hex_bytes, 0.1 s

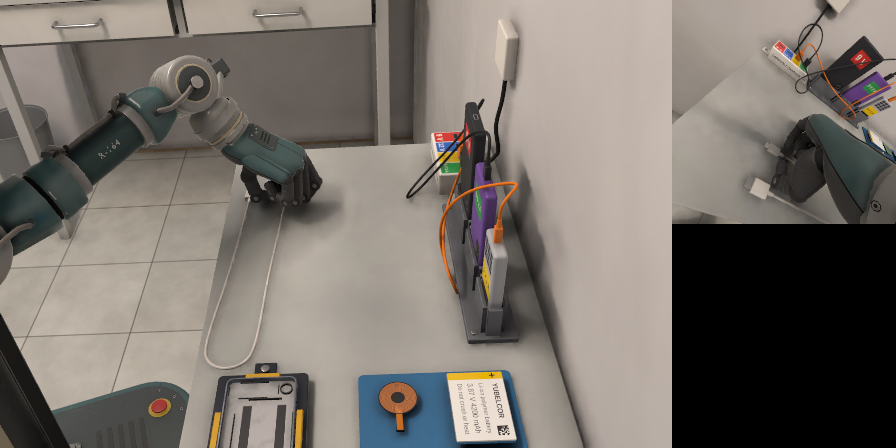R -109 597 788, 0 100 0, 100 0 -9, 9, tips 18 30 106, 18 64 108, 6 43 74, -10 41 66, -21 39 60. Base. Camera 597, -4 63 78, 100 6 0

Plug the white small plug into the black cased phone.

7FF7FF811800800800E86800800800800800800800800800800800800800800800800800800
